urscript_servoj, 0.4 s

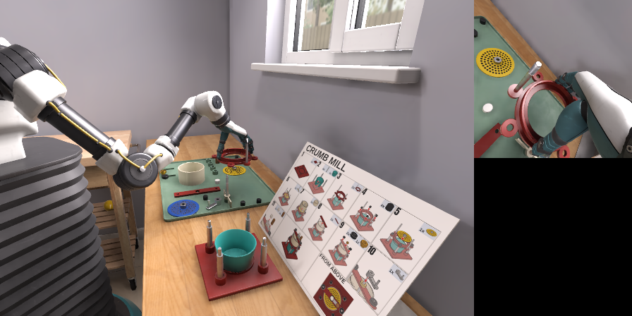R joints 26 29 99 15 -88 23, 533 -426 166, 0 0 -100, 92 -39 0, 96, tips 15 -16 121, 21 112 121, 4 113 123, -13 109 120, -28 103 103. Torso joints 370. Base. Camera -223 -905 490, 80 49 -36, 53 -85 1
servoj([0.4485, 0.5090, 1.7240, 0.2559, -1.5424, 0.4081])
rq_move(0)
set_thumb([0.015, -0.016, 0.121])
set_index([0.021, 0.112, 0.121])
set_middle([0.004, 0.113, 0.123])
set_ring([-0.013, 0.109, 0.120])
set_little([-0.028, 0.103, 0.103])
set_torso([0.370])
set_base([0.000, 0.000, 0.0000])

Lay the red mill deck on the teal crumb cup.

servoj([0.4419, 0.5195, 1.7321, 0.2669, -1.5420, 0.4155])
set_thumb([0.011, 0.006, 0.124])
set_index([0.020, 0.092, 0.126])
set_middle([0.005, 0.098, 0.125])
set_ring([-0.011, 0.102, 0.122])
set_little([-0.028, 0.104, 0.103])
set_base([-0.005, -0.004, -0.0161])
